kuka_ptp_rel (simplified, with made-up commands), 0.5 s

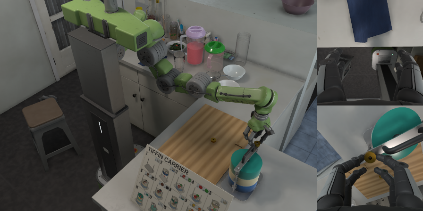R joints 84 36 56 16 127 138 -111, 138 -764 207, 0 0 -100, -90 44 0, 25, tips 18 -19 147, 18 21 147, -18 17 146, -18 -17 147. L joints 10 -25 88 54 70 -160 150, 459 263 151, 0 0 -100, 0 -100 0, 126, tips 18 74 147, 18 -74 147, -18 -74 147, -18 74 147. Torso joints 705. Base. Camera -818 -1088 1253, 54 52 -66, 66 -75 -5

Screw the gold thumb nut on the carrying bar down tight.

R: PTP_REL {A1 -0.73, A2 4.41, A3 -11.55, A4 9.52, A5 -3.41, A6 4.65, A7 40.40}
R: GRIP(7.1)
R: SET_thumb({thumb_x 0.4, thumb_y 10.3, thumb_z -5.0})
R: SET_index({index_x 0.0, index_y -17.5, index_z -6.8})
R: SET_middle({middle_x 0.0, middle_y -14.6, middle_z -6.7})
R: SET_ring({ring_x 0.0, ring_y 14.6, ring_z -6.7})
L: PTP_REL {A1 -0.01, A2 -0.05, A3 0.04, A4 0.02, A5 0.00, A6 -0.01, A7 0.02}
